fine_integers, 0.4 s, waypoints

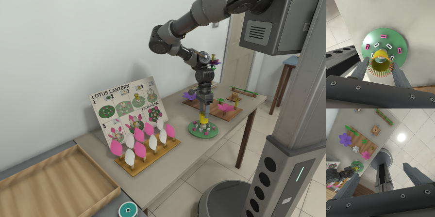R 341 -158 613, 0 0 -100, -20 -98 0, 110. L 241 226 99, -21 1 -98, 98 -6 -21, 56. Base. Camera -531 703 623, 83 -26 -49, -30 -95 0
34128,-15793,61301,31233,-3131,42,11000,24109,22636,9864,-21755,-20417,2160,5640,0,0,0

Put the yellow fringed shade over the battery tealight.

34148,-15709,61314,31227,-3132,43,11000,24145,22756,7291,-21741,-20452,2181,5364,-15,0,4
